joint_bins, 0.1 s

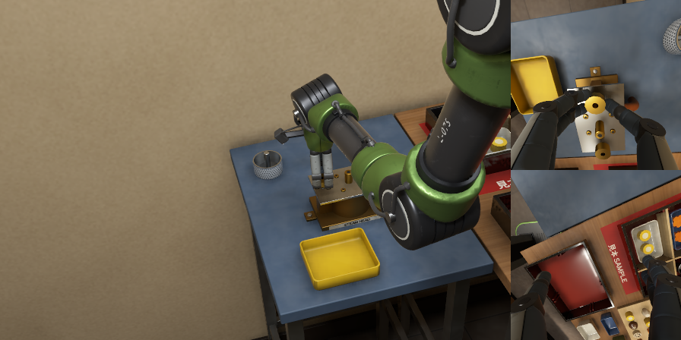R joints -27 50 30 19 -116 30, 587 71 195, 0 0 -100, 100 0 0, 126, tips 0 -75 146, 12 74 147, -12 74 147. L joints 26 13 77 16 -55 154, 561 433 102, -3 0 -100, 99 10 -3, 19, tips 0 20 145, 12 -15 146, -12 -18 147. Torso joints 833. Base. Camera -458 371 965, 76 15 -63, 10 -99 -11

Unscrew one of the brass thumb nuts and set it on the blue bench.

128 128 128 128 128 128 255 128 128 128 128 128 128 128 128 128 128 128 128 128 128 128 9 128 128 128 128 128 128 128 128 128 128 128 128 128
